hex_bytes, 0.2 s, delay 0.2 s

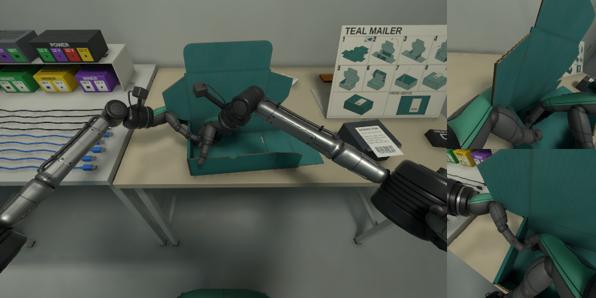R -71 445 365, -47 77 -43, -19 39 90, 96, tips 16 -13 122, 21 105 124, 4 106 125, -13 107 122, -28 104 102. L -84 427 437, 76 62 -21, -26 0 -97, 76, tips 30 -5 125, 21 -97 125, 4 -95 125, -13 -100 122, -27 -91 109. Base. Head 0 42. Camera 1279, 0 77 64, 100 0 0

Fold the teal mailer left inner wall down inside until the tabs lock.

80080080080080080015C80080080080080080080080080080080080080080080080080080080080080065A7CE7957F37FE8498027FF8187FE80181A7FF80580680C800800800800800
